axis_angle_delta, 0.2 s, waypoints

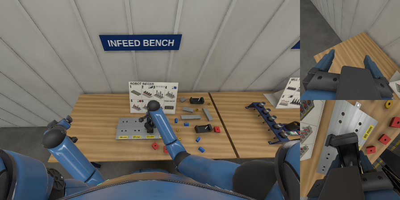R 464 -34 156, 0 -1 -100, -81 -59 0, 56. L 394 507 324, 58 55 -60, 71 -70 5, 94. Base. Camera 107 -2 910, 61 -2 -80, -3 -100 0

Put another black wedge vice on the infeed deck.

right position: 0.9 3.4 0.2; rotation: 0.02 0.00 1.00 13.5; gripper: 4.6
left position: -0.1 0.0 0.0; rotation: -0.13 -0.96 -0.23 0.1
base: 0.0 0.0 0.0
